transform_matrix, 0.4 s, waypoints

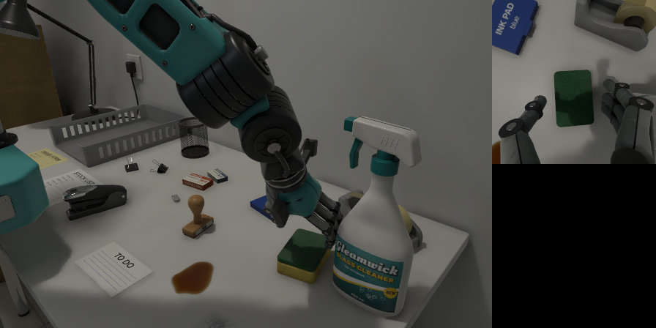R 447 470 71, -3 45 -89, 96 25 9, 73, tips 0 -45 122, 19 44 123, 0 44 123, -19 43 123. Camera 734 49 414, -64 65 -41, 72 70 -2
matrix: -0.267 0.963 -0.031 0.447 0.859 0.252 0.446 0.470 0.438 0.093 -0.894 0.071; gripper: 0.073; thumb: 0.000 -0.045 0.122; index: 0.019 0.044 0.123; middle: 0.000 0.044 0.123; ring: -0.019 0.043 0.123

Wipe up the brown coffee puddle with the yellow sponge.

matrix: -0.272 0.962 -0.031 0.448 0.858 0.256 0.445 0.467 0.436 0.094 -0.895 0.071; gripper: 0.074; ring: -0.019 0.044 0.123
